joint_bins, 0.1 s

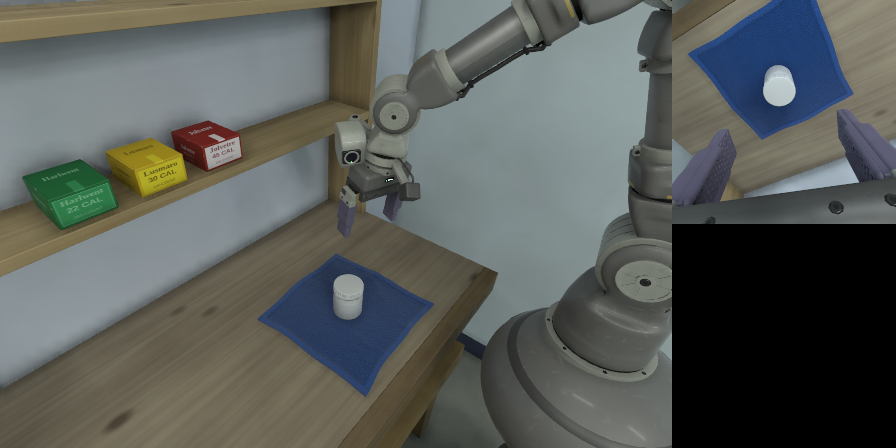R joints -50 10 17 120 -11 43 45, 221 369 304, 13 10 -99, -48 88 2, 94. Torso joints 241. Camera -353 480 703, 81 -8 -58, -8 -100 2

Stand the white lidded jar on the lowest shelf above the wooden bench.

127 137 124 133 117 111 127 255 128
